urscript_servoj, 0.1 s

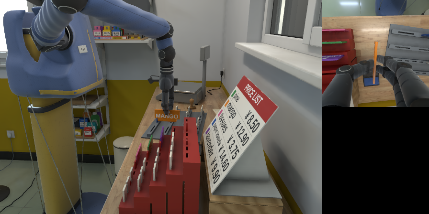R joints 115 46 -121 116 -68 12 64, 685 -260 196, -1 7 -100, -6 100 7, 0, tips 0 -13 176, 15 9 178, -15 9 177. Torso joints 832. Base. Camera 950 -1421 586, -23 92 -30, 97 24 -1
servoj([2.0000, 0.8092, -2.1046, 2.0262, -1.1945, 0.2014, 1.1175])
rq_move(255)
set_thumb([0.000, -0.013, 0.176])
set_index([0.015, 0.009, 0.178])
set_middle([-0.015, 0.009, 0.177])
set_torso([0.832])
set_base([0.000, 0.000, 0.0000])

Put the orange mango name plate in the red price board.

servoj([2.0139, 0.8334, -2.1055, 2.0174, -1.2050, 0.2058, 1.2428])
set_thumb([0.000, 0.013, 0.162])
set_index([0.015, -0.010, 0.169])
set_middle([-0.015, -0.009, 0.168])
set_base([0.000, 0.000, -0.0001])
